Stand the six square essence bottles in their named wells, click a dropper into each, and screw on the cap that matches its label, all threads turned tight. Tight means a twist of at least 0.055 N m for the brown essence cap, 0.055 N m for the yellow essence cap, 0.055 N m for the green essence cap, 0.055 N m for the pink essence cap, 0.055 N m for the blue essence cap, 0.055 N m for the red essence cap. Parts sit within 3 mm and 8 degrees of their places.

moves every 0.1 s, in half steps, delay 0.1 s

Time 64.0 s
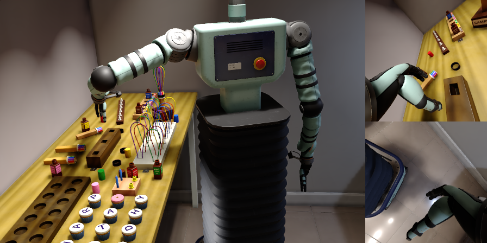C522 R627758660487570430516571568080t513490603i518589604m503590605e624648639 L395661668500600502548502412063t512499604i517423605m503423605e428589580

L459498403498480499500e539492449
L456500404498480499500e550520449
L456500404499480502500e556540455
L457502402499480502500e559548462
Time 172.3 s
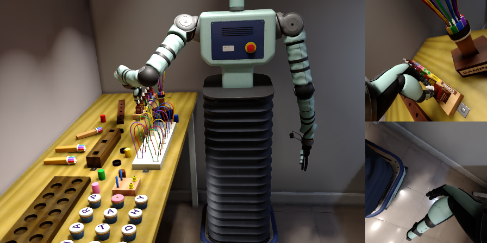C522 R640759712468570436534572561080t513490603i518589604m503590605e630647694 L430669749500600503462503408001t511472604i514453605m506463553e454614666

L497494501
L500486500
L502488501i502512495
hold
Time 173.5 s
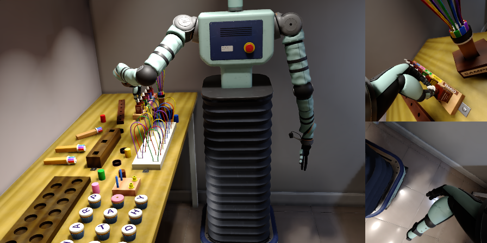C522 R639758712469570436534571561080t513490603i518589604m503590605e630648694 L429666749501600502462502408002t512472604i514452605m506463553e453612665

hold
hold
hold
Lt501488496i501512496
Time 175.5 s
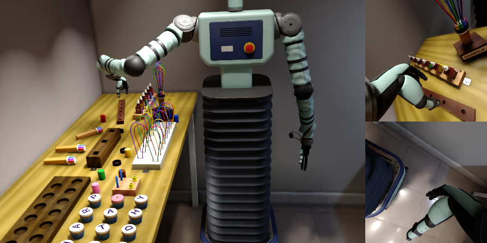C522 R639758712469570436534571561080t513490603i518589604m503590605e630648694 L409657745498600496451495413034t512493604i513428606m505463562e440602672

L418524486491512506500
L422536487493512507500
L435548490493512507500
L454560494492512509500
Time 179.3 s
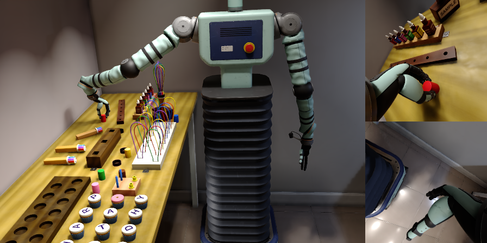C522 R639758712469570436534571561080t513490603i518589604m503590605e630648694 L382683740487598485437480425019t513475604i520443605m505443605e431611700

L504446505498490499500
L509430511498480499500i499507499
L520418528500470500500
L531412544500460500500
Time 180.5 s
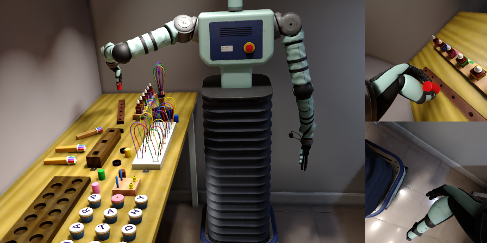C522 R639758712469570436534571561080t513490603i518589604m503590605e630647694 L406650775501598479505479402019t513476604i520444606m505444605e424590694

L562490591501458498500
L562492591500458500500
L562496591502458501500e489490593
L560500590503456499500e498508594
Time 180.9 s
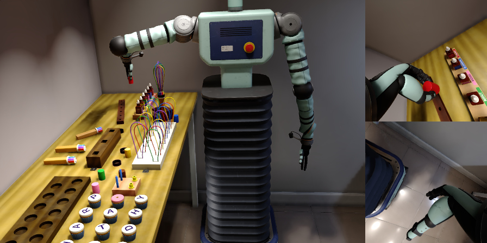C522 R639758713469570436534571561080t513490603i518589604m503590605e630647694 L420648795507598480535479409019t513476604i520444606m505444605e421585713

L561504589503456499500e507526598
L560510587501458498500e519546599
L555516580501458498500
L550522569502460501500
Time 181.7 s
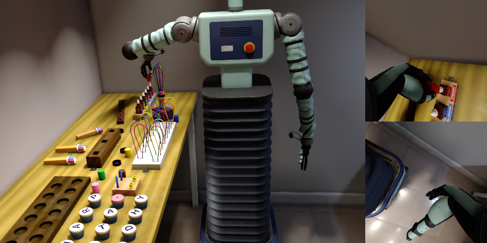C522 R639758713469570435534572561080t513490603i518589604m503590605e630648694 L439657824516598487577480440019t513476604i520444606m505444605e429601743

hold
L501496498500500500500
hold
L501498498
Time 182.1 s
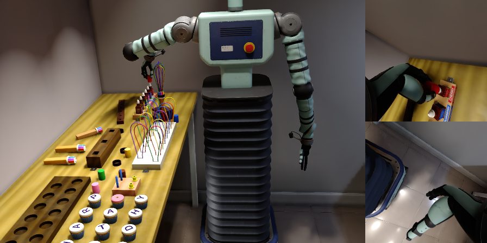C522 R639758713469570436534572561080t513490603i518589604m503590605e630648694 L439657824516598488578480440019t513476604i520444606m505444605e429602744

L501504496503500507500
L502512494506500513500
L503518495505500511500
L502520497
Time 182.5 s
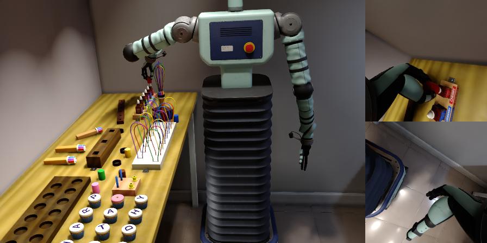C522 R639758713469570436534572561080t513490603i518589604m503590605e630648694 L439660823510599491579486440019t513476604i520444606m505444605e430604743

L501518498
L501516498
L503512499
L500508500500502500500
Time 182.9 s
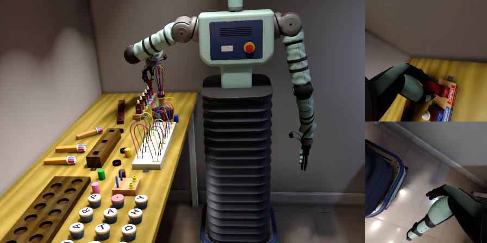C522 R639758713469570436534572561080t513490603i518589604m503590605e630648694 L439664823510599491579486440019t513476604i520444606m505444605e431605743

L500504500501510498500
L501502498502526497500
L501500498499558497500
L502500501498586496500
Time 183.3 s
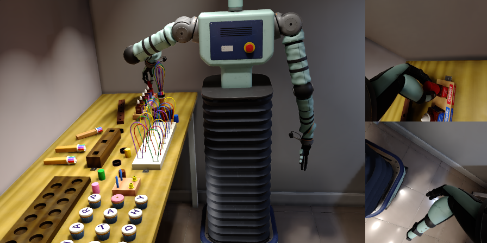C522 R639758713469570436534572561080t513490603i518589604m503590605e630648694 L439666823510599489568486428019t513476604i520444606m505444605e430605741

L502500501497598498500
L502500501497602498500
L502500501496602499500
L502498501496602499500
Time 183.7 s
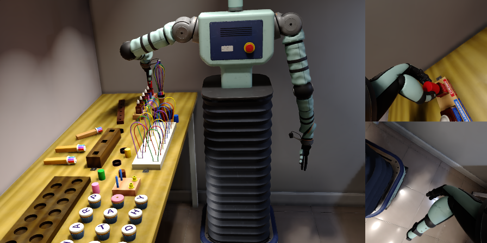C522 R639758712469570436534572561080t513490603i518589604m503590605e630648694 L439666823498598482492482402019t513477604i520445606m505445605e427599739

L503500499496602499500e515520524
L504500498497602501500
L504498498499602502500
L504498498499602502500
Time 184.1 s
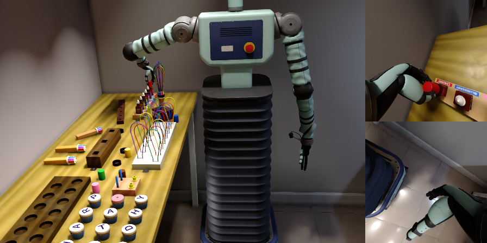C522 R639758713469570436534572561080t513490603i518589604m503590605e630648694 L439666823486598486432480429019t513477604i520445605m505445605e429602743

L504500498499602502500
L502500497499602502500
L502498497499602502500
L501498496499600502500
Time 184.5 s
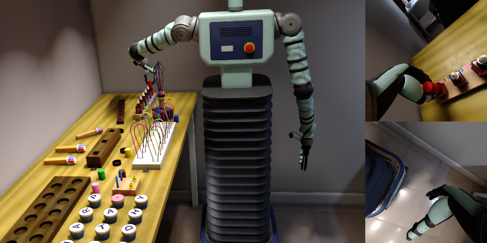C522 R639758713469570436534572561080t513490603i518589604m503590605e630648694 L440666823481598502402481507019t513477604i520445605m505445605e438604758

L499500497499600502500
L499500497501600503500
L498498496501602503500
L498498496499594504500
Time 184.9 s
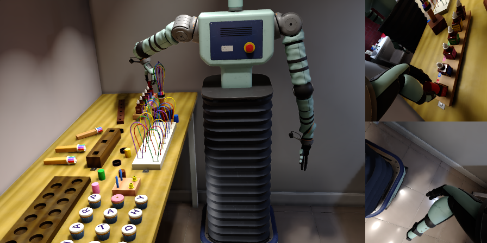C522 R639758713469570436534572561080t513490603i518589604m503590605e630648694 L440666823488598515435481574019t513477604i520445605m505445605e444604767

L498500499499558504500
L500498500499520502500
hold
hold
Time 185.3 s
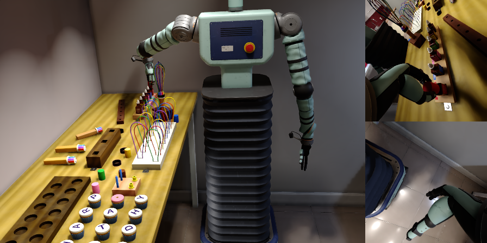C522 R639758713469570436534572561080t513490603i518589604m503590605e630648694 L440666823492598517457481588019t513477604i520445605m505445605e446604769

L499498497502496501500t501490498i500504499m500504499
L499498497502494501500t500497500i500501500m500501500
L500496500502488501500t500501500i500499500m500499500
L500494500501476503500i500498500m500498500
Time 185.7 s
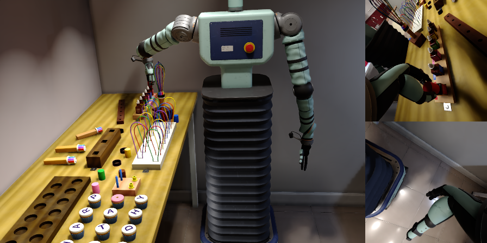C522 R639758713469570436534572561080t513490603i518589604m503590605e630648694 L440666823491598517453480586021t512478605i520444606m505444605e445604768

L501492498500444500500t500501500i500498500m500498500
L503492499500414500500t500502500i499498500m500497500
L502492501500404500500t500505500i499494500m500494500
L502494501500402500500t500505500i500494500
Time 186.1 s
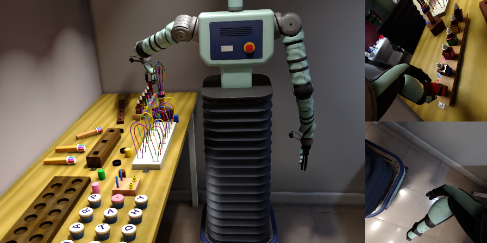C522 R639758713469570436534572561080t513490603i518589604m503590605e630648694 L439665824483598511419480555025t512480605i520442606m506441605e443604766

L502496501500402500500
L500496500500400500500
L500496500502400501500
L500496500503402499500
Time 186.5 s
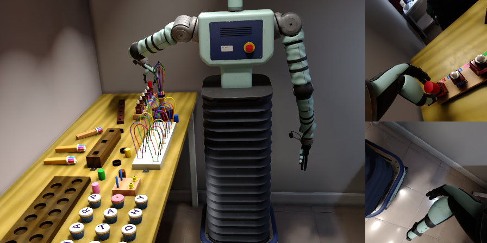C522 R639758713469570436534572561080t513490603i518589604m503590605e630648694 L439665824480598494406479474035t512484604i520436606m506437605e434604753

L500496500503402499500
L500496500500400500500
L500496500500400500500
L500498500502402501500
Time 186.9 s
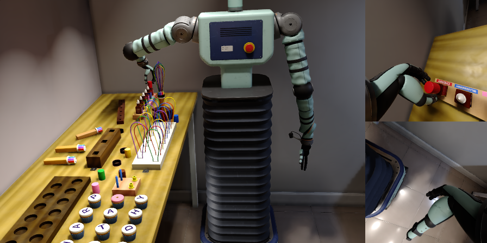C522 R639758713469570436534572561080t513490603i518589604m503590605e630648694 L439665824489598482450479416035t512484604i520436606m506437605e428600743

L500496500503402499500
L501496498501400498500
L499498497500400500500
L498498499500400500500
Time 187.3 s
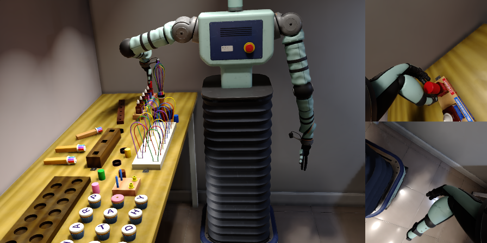C522 R639758713469570436534572561080t513490603i518589604m503590605e630648694 L439665823504598480522479405035t512484604i520436606m506437605e426596741

L500498500500400500500e513524513
L501498498502406501500
L501498498502442501500
L500498500500480500500
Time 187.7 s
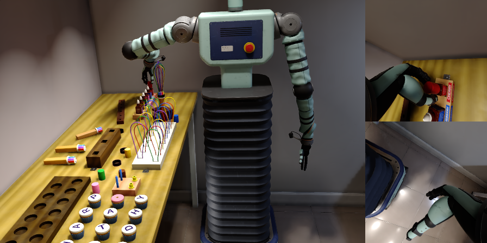C522 R639758713469570436534572561080t513490603i518589604m503590605e630648694 L439666824515598487574480436035t512484604i520436606m506437605e429601744

L501498498
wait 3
L501496498
L502496497
hold
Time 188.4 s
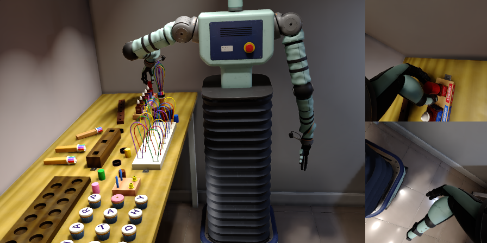C522 R639758713469570436534572561080t513490603i518589604m503590605e630648694 L439666823515598487575480437035t512484604i520436606m506437605e429601744

L501496498
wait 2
Lt501494500i500506500m500505500
L501500498500502500500m500510500
L501500498500506500500t500494500i500506500m500505500
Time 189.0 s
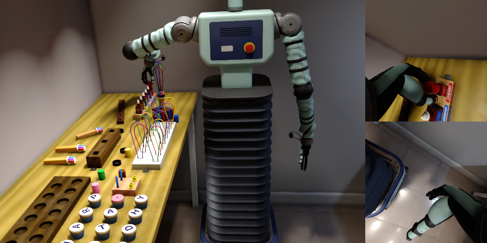C522 R639758713469570436534572561080t513490603i518589604m503590605e630648694 L439666823515598487575480437029t513481605i520439606m506439605e429601744

L503498499500512500500t500495500i500506500m500505500
L503496499500524500500t500499500i500502500m500501500
L503496499500542500500t501495499i500503499m500503499
L503496499500568500500t501489497i499505498m500504498
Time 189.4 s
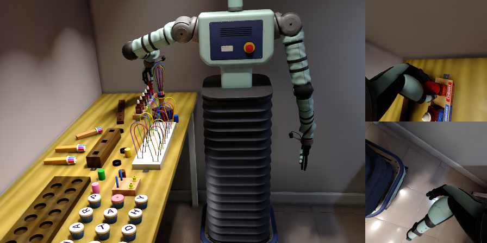C522 R639758713469570436534572561080t513490603i518589604m503590605e630648694 L439666823513598485564480426022t513478605i520443606m506444605e428600742

L503496499501590498500t501487496i499507498m500505498
L504496501501600498500
L503496499500602500500t501487496i499508498m499507498
L503496499500602500500
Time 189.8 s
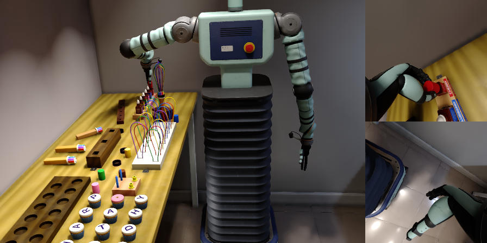C522 R639758713469570436534572561080t513490603i518589604m503590605e630648694 L439666823501598479503479402019t513476604i520443605m506445605e426596741

L503498499502602501500
L504496498502604501500
L505496496500604500500
L504496498500604500500
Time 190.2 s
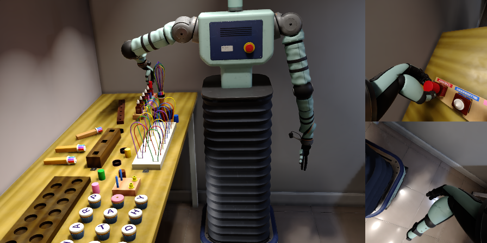C522 R639758713469570436534572561080t513490603i518589604m503590605e630648694 L439666823486598485433480428019t513476604i520444605m505445605e430601746

L504496498500604500500
L503496495499602502500
L502496497501602503500
L502496497501602503500
